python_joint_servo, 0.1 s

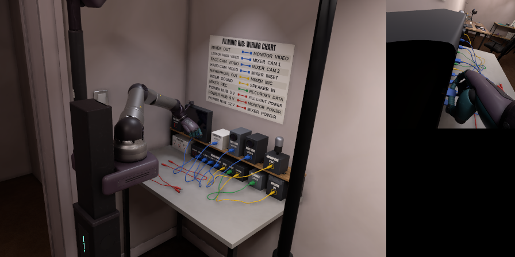R joints -50 78 -44 47 2 69 139, 682 235 155, 42 -3 -91, -11 -99 -2, 5, tips 14 34 105, 17 64 110, 6 45 63, -10 42 56, -20 38 54. Torso joints 785. Base. Camera -591 -1021 858, 66 67 -34, 72 -69 5
arm.servo_j([-0.865, 1.368, -0.770, 0.818, 0.029, 1.205, 2.424])
arm.gripper.move(0.005)
arm.move_thumb(0.014, 0.034, 0.105)
arm.move_index(0.017, 0.064, 0.110)
arm.move_middle(0.006, 0.045, 0.063)
arm.move_ring(-0.010, 0.042, 0.056)
arm.move_little(-0.020, 0.038, 0.054)
torso.move(0.785)
base.move(0.000, 0.000, 0.000)

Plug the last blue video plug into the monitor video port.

arm.servo_j([-0.853, 1.376, -0.769, 0.794, 0.028, 1.210, 2.416])
arm.gripper.move(0.000)
arm.move_thumb(0.022, 0.061, 0.087)
arm.move_index(0.025, 0.033, 0.087)
